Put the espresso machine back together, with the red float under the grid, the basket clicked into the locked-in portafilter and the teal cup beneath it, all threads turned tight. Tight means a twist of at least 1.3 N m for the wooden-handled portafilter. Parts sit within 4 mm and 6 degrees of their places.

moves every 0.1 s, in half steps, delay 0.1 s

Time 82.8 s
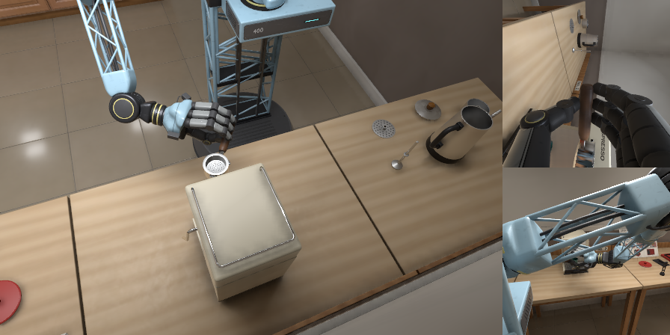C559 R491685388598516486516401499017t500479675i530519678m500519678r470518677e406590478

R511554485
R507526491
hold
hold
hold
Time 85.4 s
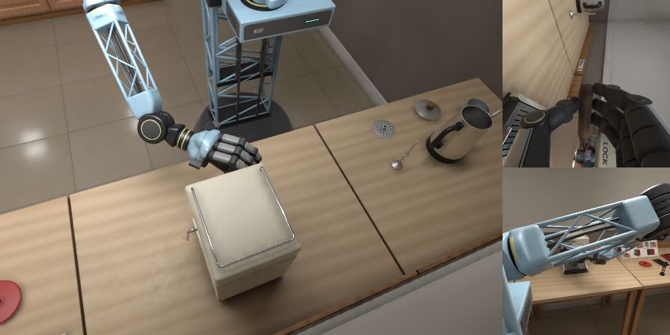C559 R508688362592518467517402494017t500478675i530518678m500518677r470517677e408602466

hold
R490496501498492500500
R480496502498482500500
R472498504498474500500i500484494m500486494
R466498503500470500500
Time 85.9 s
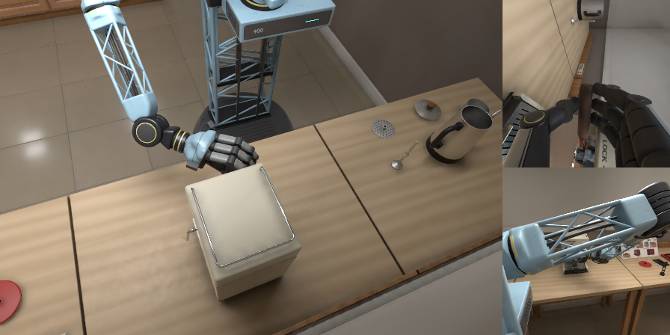C559 R505688363595518474517402496017t500478675i530518678m500517677r470517677e409601463

R464498501500468500500
R464498499498466500500
R464500497498466500500
R464500495500466502500
R464500493500468502500
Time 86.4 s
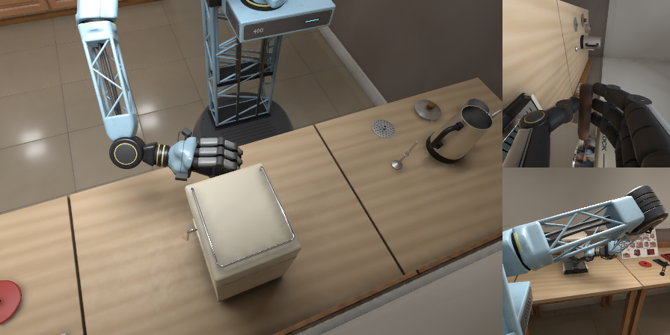C559 R495688364598518506518402501017t500478675i530518678m500518677r470517678e417603449

R463500491500468500500
R463504489498466500500
R463506487498466500500
R463508485500468500500
R463508483500468500500
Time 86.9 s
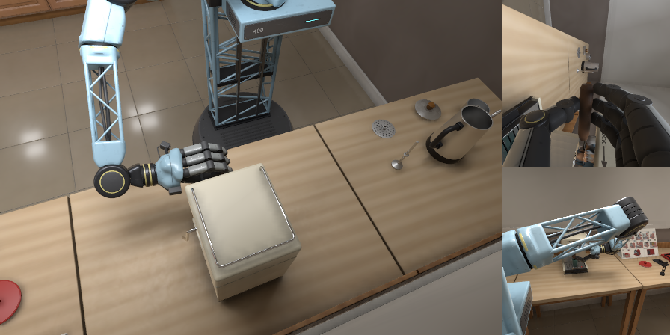C559 R487688363593518531517402506017t500479675i530519679m500519678r470518678e423610438

R469508483500472502500i500481493m500484494r500486495
R477508486500480502500
R485506491500488502500
hold
R486506495
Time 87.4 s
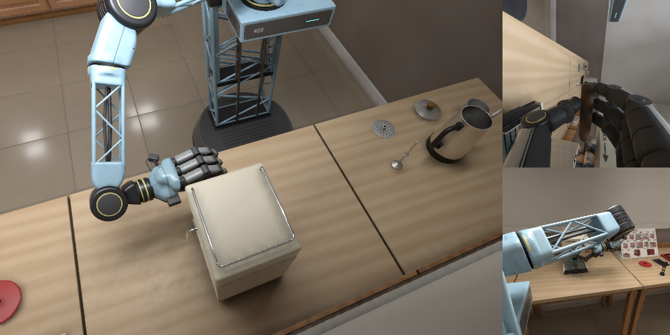C559 R483688361586518547516402509017t500480675i530521680m500520678r470519678e431618427

hold
R488506495500500500500t500521490i500484494m500487495r500488495
R492504497500504500500t500507497i500494498m500496498r500496498
R496500500500506502500t500499500i500501500m500501500r500500501
R496498500500504502500r500500501
R496498500500502500500t500499500i500501500r500500499
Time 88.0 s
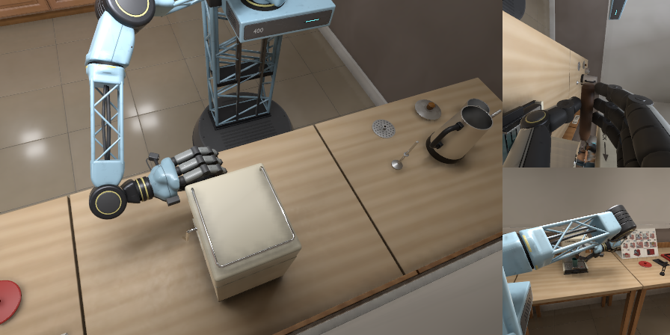C559 R483688361588518545516402508019t500479675i530522680m500522679r470520678e430617429

Ri500501500m500501500r500500499
R496500500t500498500i500503500m500503500r500503500
R483498491t500493500i500507499m500507500r500507500
R467494483t500488500i500508499m500509500r500510500
R457492484i500508499m500508500r500509500
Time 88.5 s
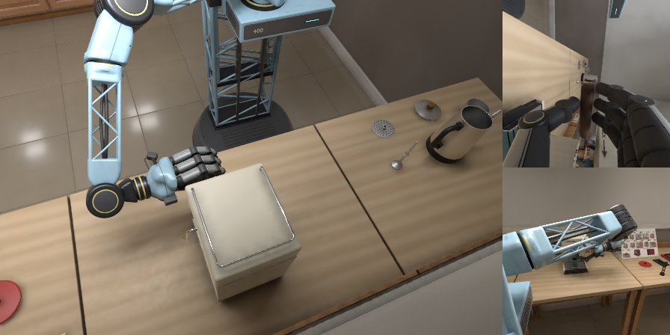C559 R480687360588518544516402508029t500474676i530527679m500526679r470525678e430619429

R452492496i500504499
R449490514
R445490532m500501499
R444490548
R447490556
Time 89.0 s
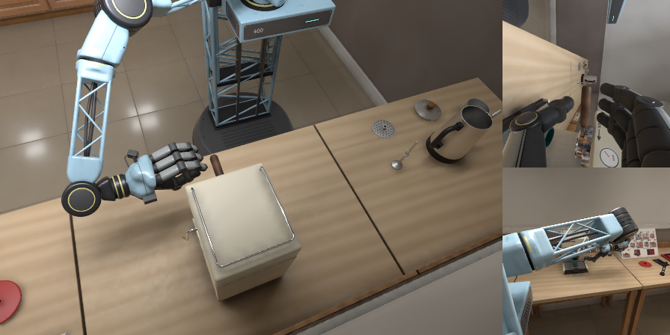C559 R468685361588518544516402508044t500466676i530532678m500533678r470532678e427619431

R455490552
R464492541
R480498522
hold
hold
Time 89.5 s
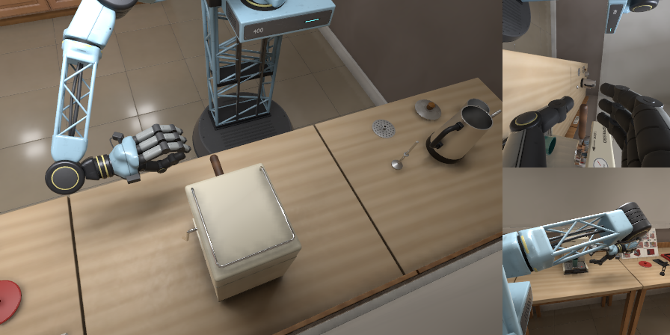C559 R458683373588518544516402508044t500465676i530533678m500533678r470532678e420614440

hold
hold
hold
hold
hold
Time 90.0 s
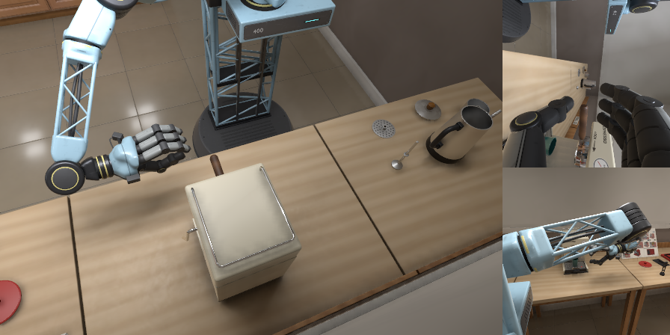C559 R458684373588518544516402508044t500465676i530533678m500533678r470532678e421615440

hold
hold
hold
hold
hold
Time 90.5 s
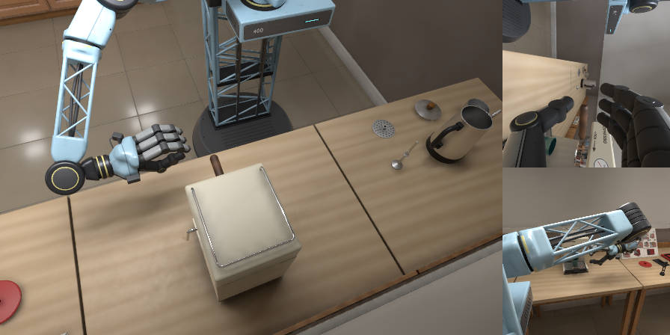C559 R458684373588518544516402508044t500465676i530533678m500533678r470532678e421615440

done
